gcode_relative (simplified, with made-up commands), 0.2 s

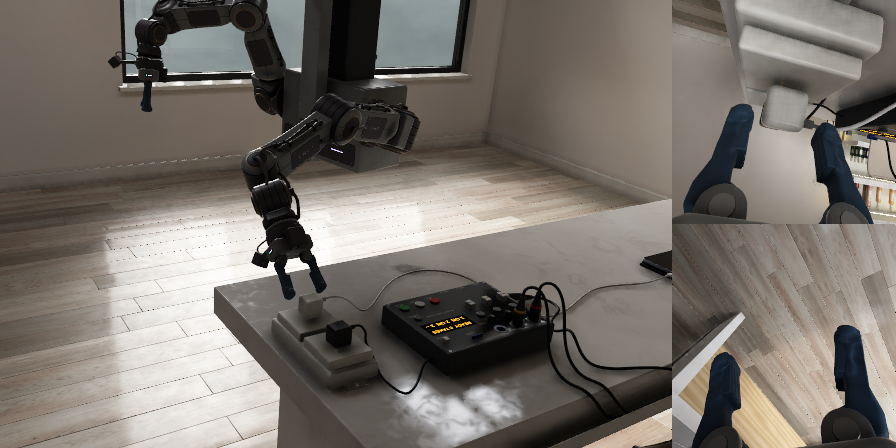R 372 -331 237, 12 4 -99, -47 -88 -9, 72. L 529 461 92, 16 74 -66, -98 21 0, 46. Base. Camera 1284 1260 645, -67 -65 -37, -72 69 7

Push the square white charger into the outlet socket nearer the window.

T2 G91 G1 X2.5 Y10.8 Z9.6 A-4.7 B1.0 C-0.1 S45.5
